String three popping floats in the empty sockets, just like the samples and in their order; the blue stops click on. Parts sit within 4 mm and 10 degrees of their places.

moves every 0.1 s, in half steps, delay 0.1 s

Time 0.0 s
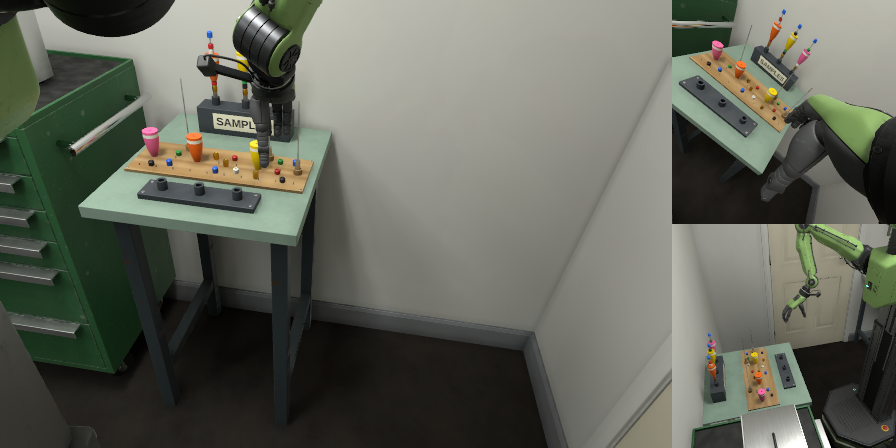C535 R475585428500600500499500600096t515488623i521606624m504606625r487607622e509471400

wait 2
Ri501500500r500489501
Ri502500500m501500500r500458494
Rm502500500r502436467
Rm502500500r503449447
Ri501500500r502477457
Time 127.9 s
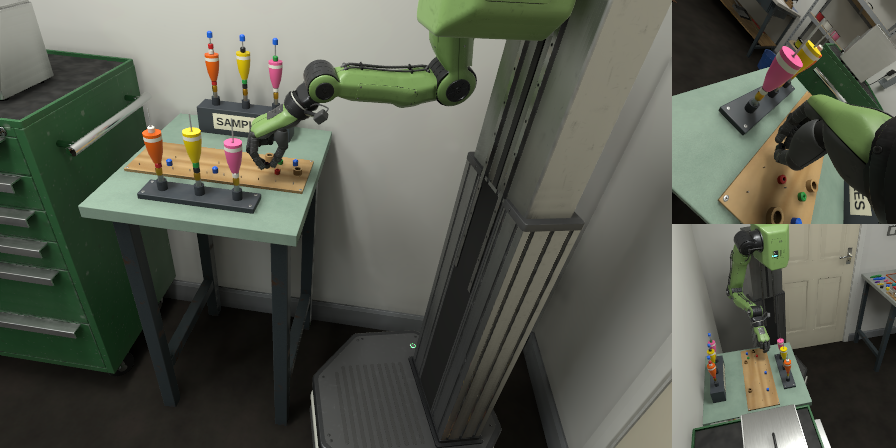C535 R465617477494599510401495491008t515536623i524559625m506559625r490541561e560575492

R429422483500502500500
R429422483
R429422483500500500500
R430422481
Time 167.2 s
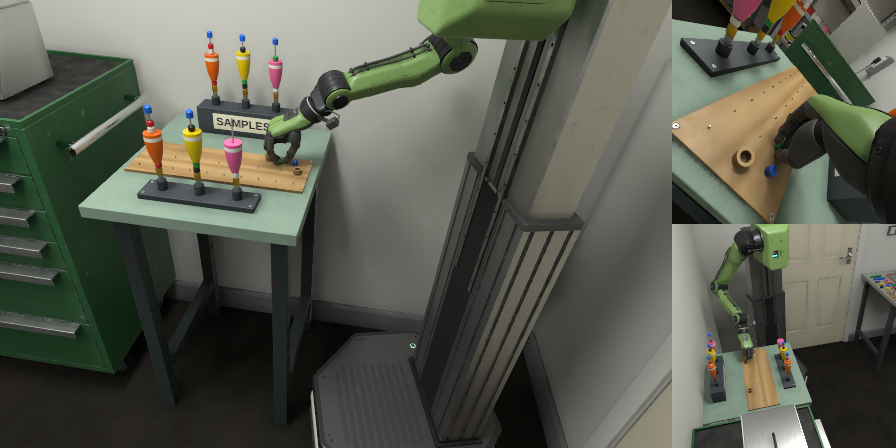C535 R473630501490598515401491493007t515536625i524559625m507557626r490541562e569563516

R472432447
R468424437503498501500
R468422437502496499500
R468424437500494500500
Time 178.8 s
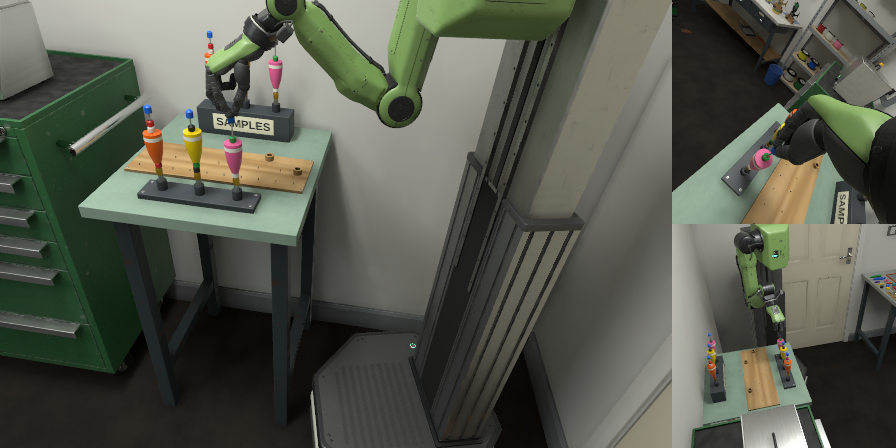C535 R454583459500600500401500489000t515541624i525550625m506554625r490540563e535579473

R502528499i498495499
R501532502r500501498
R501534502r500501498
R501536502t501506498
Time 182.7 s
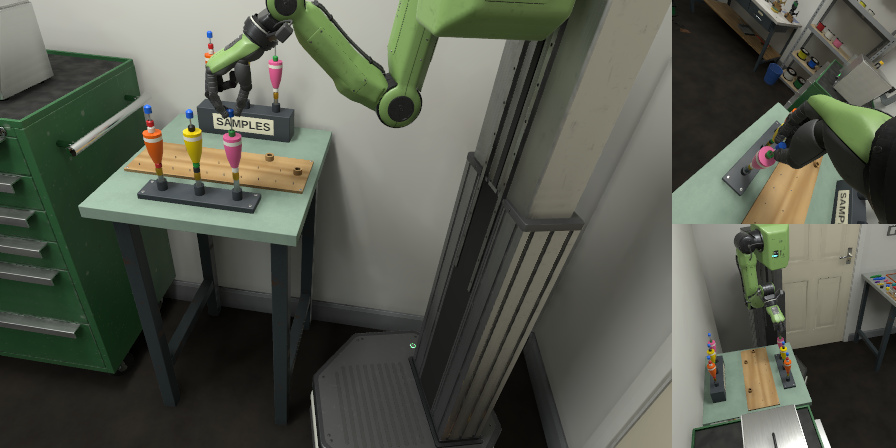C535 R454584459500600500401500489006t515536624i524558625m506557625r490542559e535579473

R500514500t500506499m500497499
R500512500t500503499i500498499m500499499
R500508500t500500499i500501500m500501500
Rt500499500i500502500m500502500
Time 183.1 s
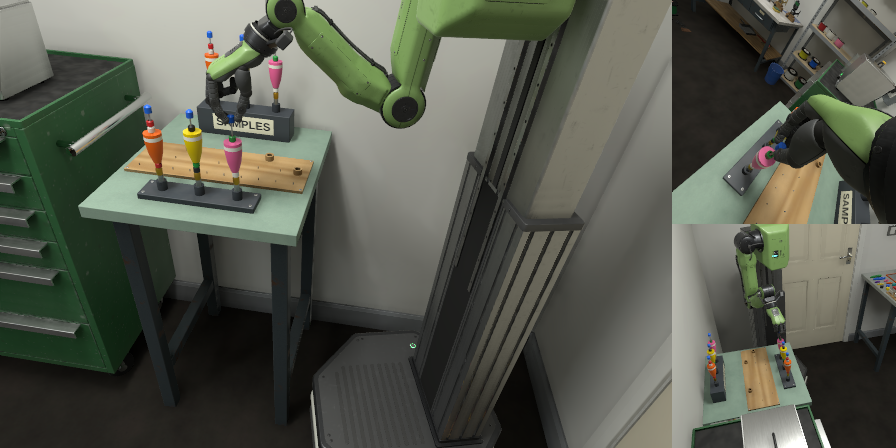C535 R454586459500600500401500489007t515535624i524558625m506558625r490542559e537579473

Rt500497500i500503500m500503500
Rt500496500i500504500m500504500
Rt500496500i500504500m500505500r500499502
Rr500499504
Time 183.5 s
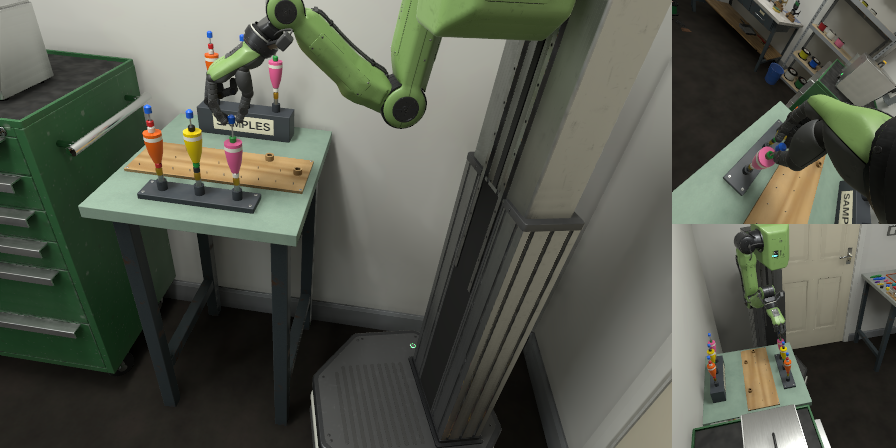C535 R454586458500600500401500489015t515532624i524562625m506562625r490541559e537579473

Rt500499500i499500500m500501500r500499505
R499486503498504501500t500493500i500506500m500506500r500500504
R500466507498508501500i500506500m500506500r500500503
R498452526497516499500
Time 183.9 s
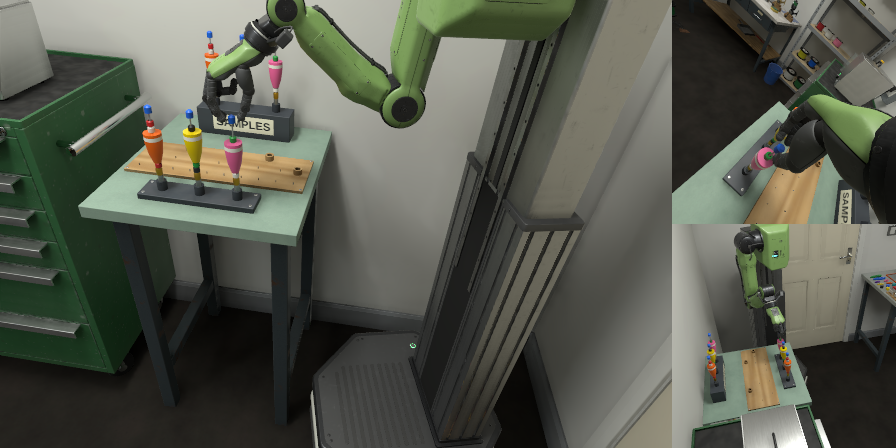C535 R454583459500600499400500492026t515526624i524567625m506568625r490540565e535579473

R495448547499526498500
R494448559502532499500
R493450562502532499500
R494458552503528501500
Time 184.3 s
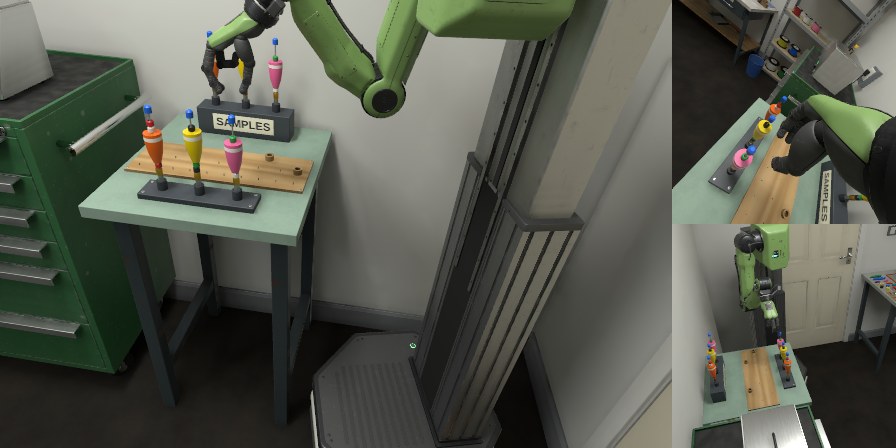C535 R453572470500600499401500513030t515524624i524569625m506570625r490540566e525576485

R497468538503522501500
R498480523502514499500
R499490510
R499498503500502500500
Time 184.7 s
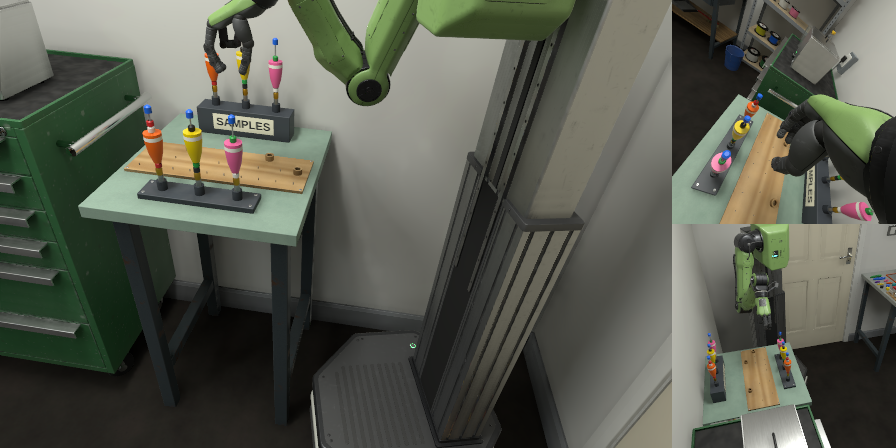C535 R452567476500600500403500524030t515524624i524569625m506570625r490540566e520574490

hold
hold
hold
hold
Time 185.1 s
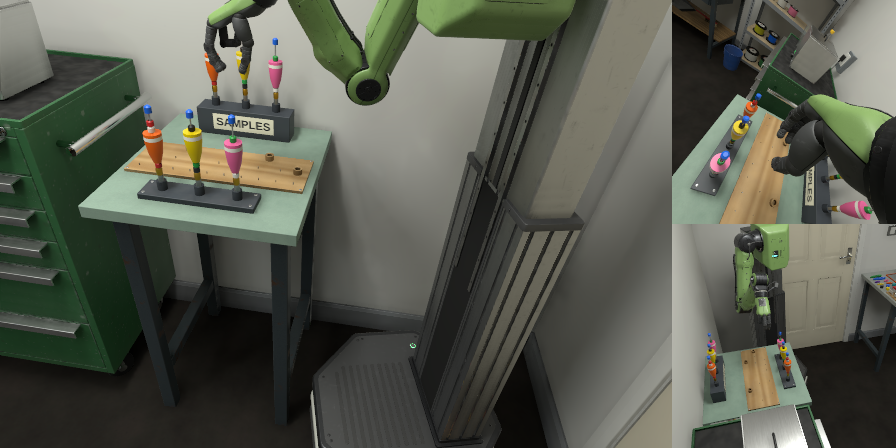C535 R452567476500600500403500524030t515524624i524569625m506570625r490540566e520574490

hold
hold
hold
hold
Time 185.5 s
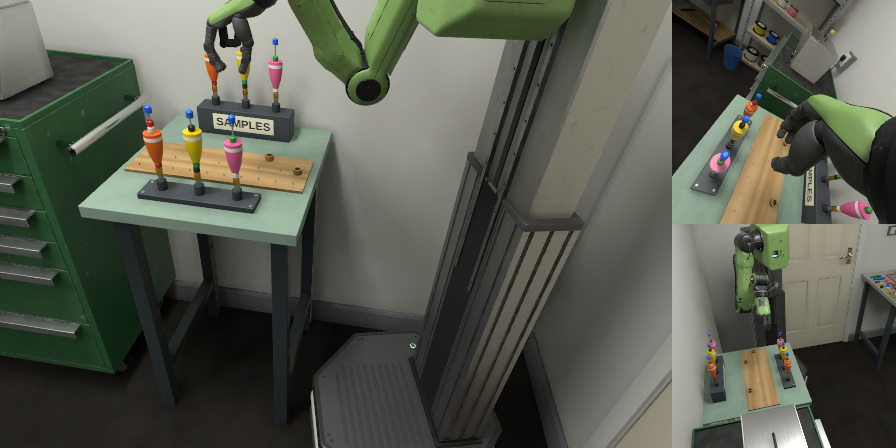C535 R452567476500600500403500524030t515524624i524569625m506570625r490540566e520574490

R500500500
done
